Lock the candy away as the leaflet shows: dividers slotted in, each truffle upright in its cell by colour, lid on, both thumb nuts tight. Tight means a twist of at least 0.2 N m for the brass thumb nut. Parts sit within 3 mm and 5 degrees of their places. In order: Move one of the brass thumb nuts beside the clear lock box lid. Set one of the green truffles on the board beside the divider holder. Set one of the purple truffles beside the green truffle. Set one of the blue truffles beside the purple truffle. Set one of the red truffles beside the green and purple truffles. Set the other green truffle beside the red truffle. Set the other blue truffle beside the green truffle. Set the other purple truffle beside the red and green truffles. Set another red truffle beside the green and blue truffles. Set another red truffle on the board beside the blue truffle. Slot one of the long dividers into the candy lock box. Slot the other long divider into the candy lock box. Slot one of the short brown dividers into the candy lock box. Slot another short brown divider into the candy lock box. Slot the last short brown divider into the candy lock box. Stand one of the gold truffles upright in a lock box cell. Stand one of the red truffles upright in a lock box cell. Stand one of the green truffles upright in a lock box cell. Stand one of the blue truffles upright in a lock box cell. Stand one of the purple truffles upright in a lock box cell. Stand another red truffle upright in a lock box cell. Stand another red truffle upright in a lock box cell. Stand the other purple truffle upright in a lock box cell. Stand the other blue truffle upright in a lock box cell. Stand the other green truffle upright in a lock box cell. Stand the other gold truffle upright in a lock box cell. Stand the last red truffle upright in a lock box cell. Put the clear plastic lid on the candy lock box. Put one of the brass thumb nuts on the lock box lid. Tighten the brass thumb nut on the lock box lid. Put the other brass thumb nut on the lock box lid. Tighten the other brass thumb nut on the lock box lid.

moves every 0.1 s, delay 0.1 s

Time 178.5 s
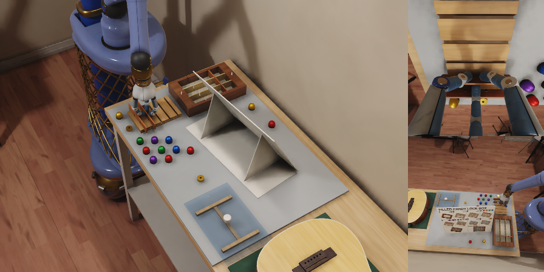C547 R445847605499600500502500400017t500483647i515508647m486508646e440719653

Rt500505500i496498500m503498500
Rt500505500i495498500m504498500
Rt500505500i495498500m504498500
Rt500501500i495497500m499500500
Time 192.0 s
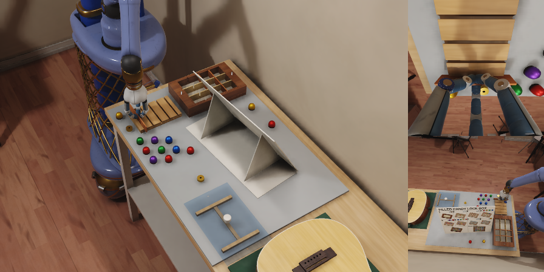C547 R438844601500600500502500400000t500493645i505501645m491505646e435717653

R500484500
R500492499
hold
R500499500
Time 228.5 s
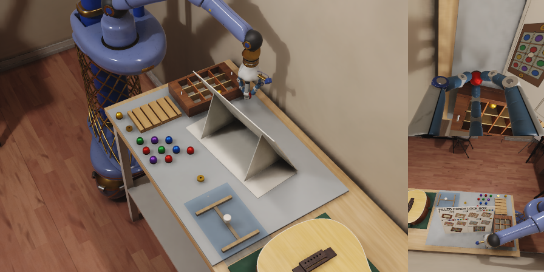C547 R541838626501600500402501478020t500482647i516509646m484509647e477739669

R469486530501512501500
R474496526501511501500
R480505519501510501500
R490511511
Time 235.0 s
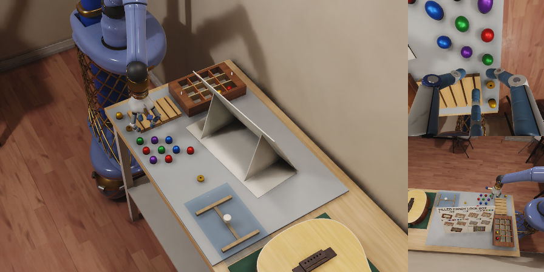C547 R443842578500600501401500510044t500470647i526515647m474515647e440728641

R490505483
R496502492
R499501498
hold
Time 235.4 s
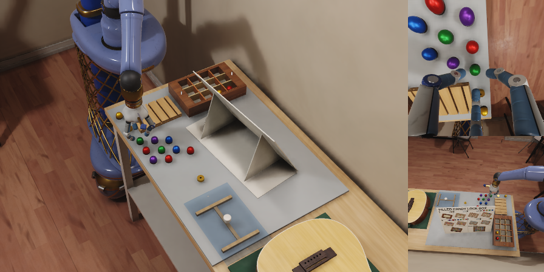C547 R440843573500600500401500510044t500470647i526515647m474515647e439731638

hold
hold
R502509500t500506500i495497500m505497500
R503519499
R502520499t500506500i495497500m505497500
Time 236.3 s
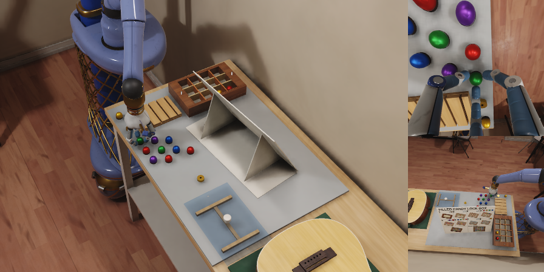C547 R441851573500600500401500511027t500479647i519511647m481511647e440735635

Ri495497500m503498500
Rt500502499i498499499m502498499
Rt500505498i494496497m507496497
Rt500509496i490494494m512493494
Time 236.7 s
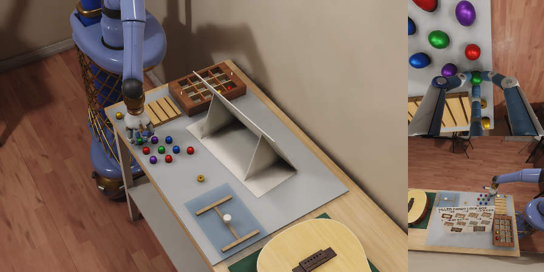C547 R441852573500600500401500511021t500482647i516509647m484510647e440735635

Rt500510496i489494494m512493494
hold
hold
R501486502t500507497i492495496m509494495
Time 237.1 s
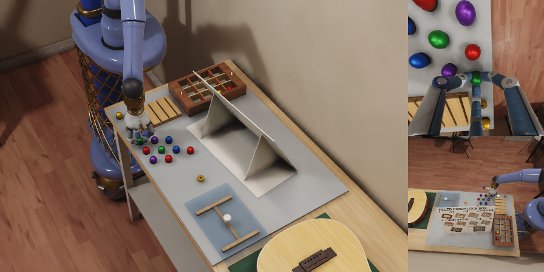C547 R441852573500600500401500511019t500483647i515509646m485509647e440735635

R503473505t500505498i493496497m508495496
R510470519500499500500i494497498m506496497
R517474532500498500500
R522478539500497500500t500505498
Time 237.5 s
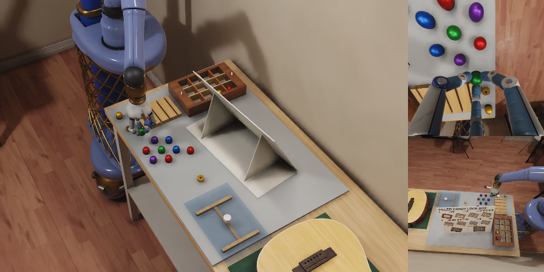C547 R446840581500600499400500509020t500483647i515509647m484510647e441725645

R524481542t500504498i495497497m506496497
R525483543501498500500
R525485543501497500500m505496497
R525488543i496498498
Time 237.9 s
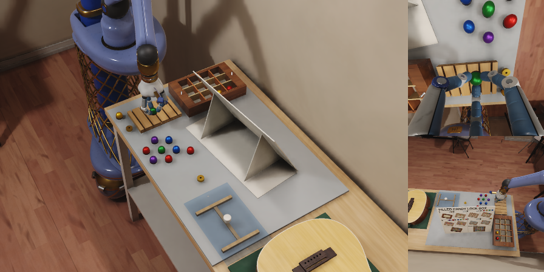C547 R456832599500600499400500505020t500482647i516509646m484509647e441715660

R526491543501498500500
R527494543501497500500
R528496543501497501500m505497498
R530498542501497500500t500504499
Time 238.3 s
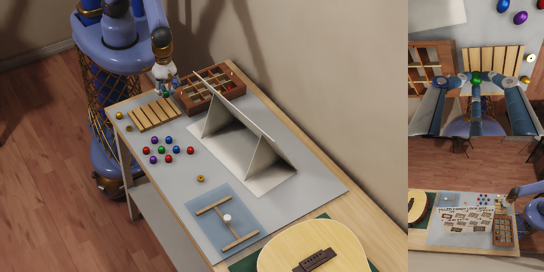C547 R468829619500600499400500501020t500482647i516509646m484509647e441710672

R533499539501497500500
R539499530501498500500
R544500519501498500500
R548501504501497500500
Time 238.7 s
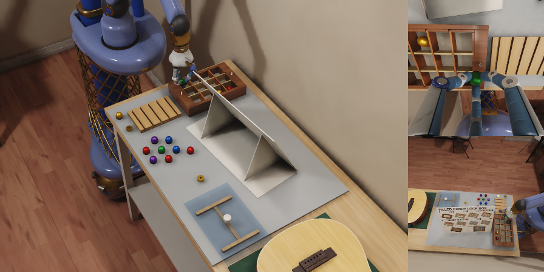C547 R482829631500600499400500498020t500482647i516509646m484510647e443710678

R548503493500497500500
R543510488500498499500
R534517488500498499500
R520518491
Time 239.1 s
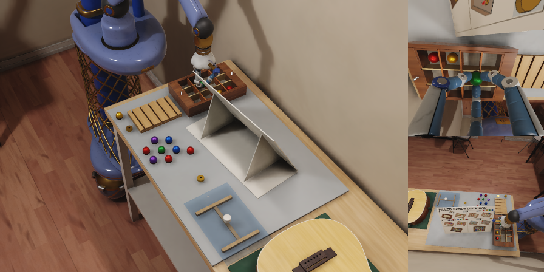C547 R502832629499600500400499494020t500482647i516509646m484510647e456717675

R508516496
R501509499
hold
hold
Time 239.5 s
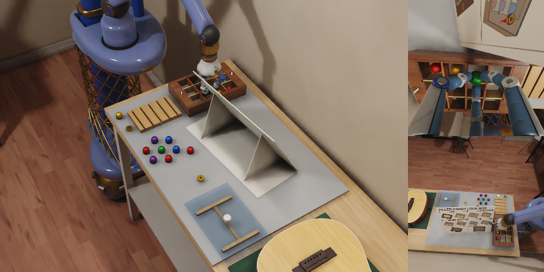C547 R506838628499600500400499493020t500482647i516509646m484510647e462722672

hold
hold
R499505499
R499510498
R499510498
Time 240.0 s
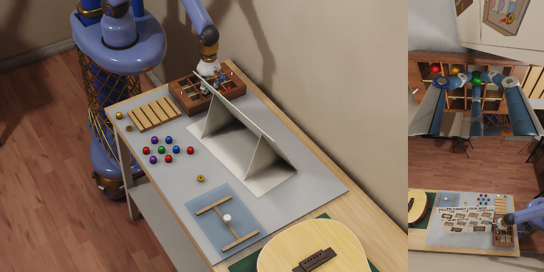C547 R506838627500600500400500493020t500482647i516509646m484510647e462722672

R499507499
hold
hold
R500500500
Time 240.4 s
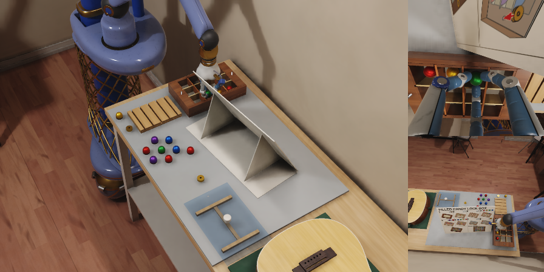C547 R505842627500600500400500493020t500482647i516509646m484510647e463724671

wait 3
Rt500502499i498499500m502498499
Rt500499500i499500500m501500500
Ri501500500m499501500
Rt500498500i501501500m498501500
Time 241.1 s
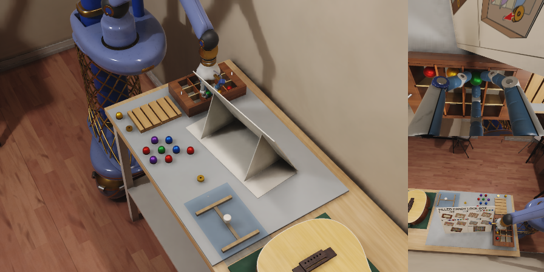C547 R505842627500600500400500493022t500481647i516509647m483510647e463724671

Rt500498500i502501500m498501500
Rt500497500i503502500m497501500
Rt500495500i504502500m497502500
hold
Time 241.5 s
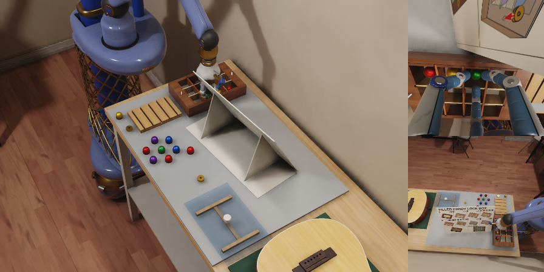C547 R505842627500600500400500493029t500478647i519511647m481511647e463724671

Rt500498499m499501499
hold
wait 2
R500496500
R500491500
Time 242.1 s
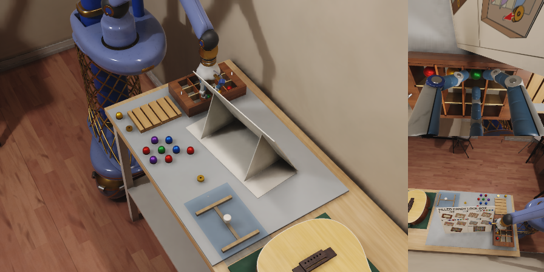C547 R505842627500600500400500493032t500476646i520511647m480512646e463724671

R500488500
R500489500
R500493500
hold
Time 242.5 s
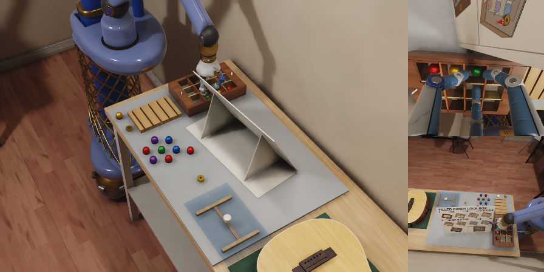C547 R505837627500600500400500493032t500476646i521512647m480512646e462722672

hold
hold
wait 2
R490491504500498500500t500494500i505503500m495503500
R478484508500495500500m494503500
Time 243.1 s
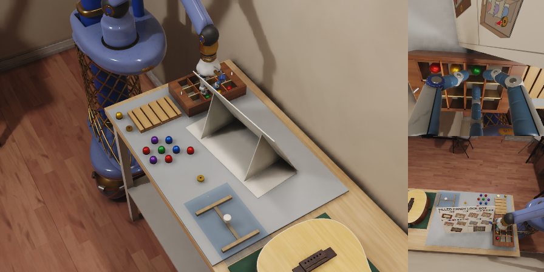C547 R505836627500600500400500493032t500476646i521512647m480512646e461722672

R464487513500493500500
R455495514501492500500
R450498505501491500500
R450499492500490501500
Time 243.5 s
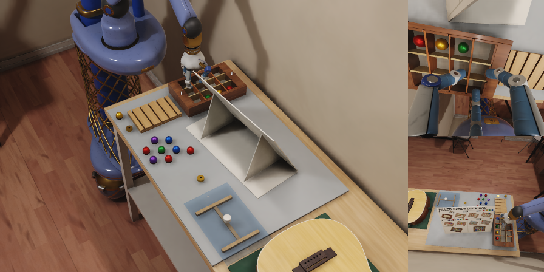C547 R488832632501600500402501482044t500470646i526514647m474515646e450713676

R455500478500490501500
R461501465501491501500
R469502457501491501500
R476504452500490501500
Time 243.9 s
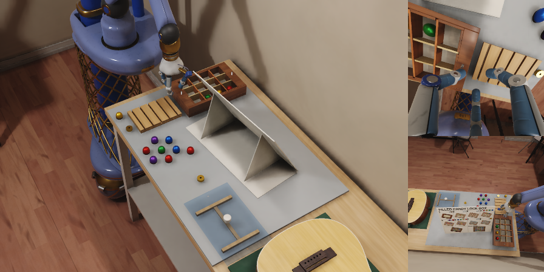C547 R468832618500600500406501466044t500470646i526515647m474515646e441711669

R485507450499490500500
R492509449499490500500
R497512448500491500500e504524462
R503514448499492500500e504528462
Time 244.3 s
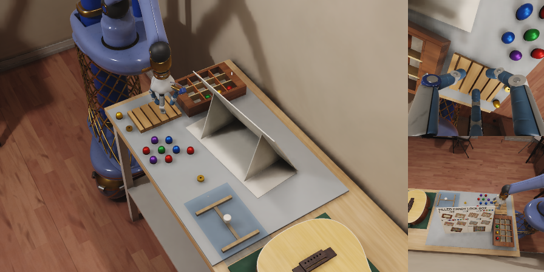C547 R464836595500600501412501452044t500470646i526515647m474515646e443720653

R507515452499492500500
R509515458499493500500
R508512468499495500500
R506507479498497499500
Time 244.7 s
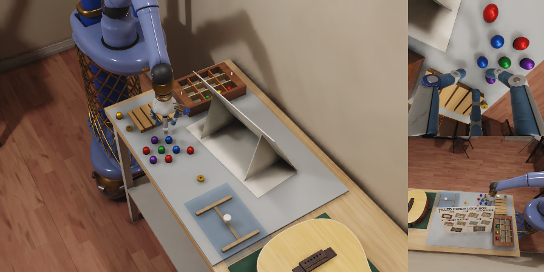C547 R467843577499600502418500443044t500470646i526515647m474515646e446733640

R504503490
hold
R501500500500500500500
hold
